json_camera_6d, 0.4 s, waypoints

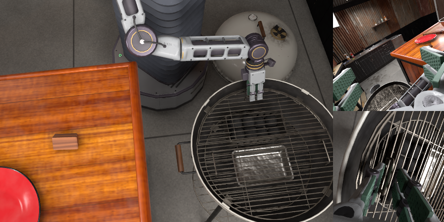R 352 -70 1310, 18 67 72, 10 72 -69, 26. L 258 -531 905, -33 89 -32, -93 -24 28, 112. Camera 1927, -1 -41 -91
{"right": {"position": [0.352, -0.070, 1.310], "rotation": [0.978, -0.200, -0.064, 0.101, 0.716, -0.691], "gripper": 0.026}, "left": {"position": [0.258, -0.531, 0.905], "rotation": [-0.177, -0.387, -0.905, -0.928, -0.242, 0.285], "gripper": 0.112}}

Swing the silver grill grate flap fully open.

{"right": {"position": [0.353, -0.066, 1.315], "rotation": [0.977, -0.203, -0.068, 0.101, 0.716, -0.691], "gripper": 0.026}, "left": {"position": [0.258, -0.531, 0.905], "rotation": [-0.178, -0.388, -0.905, -0.927, -0.242, 0.286], "gripper": 0.112}}
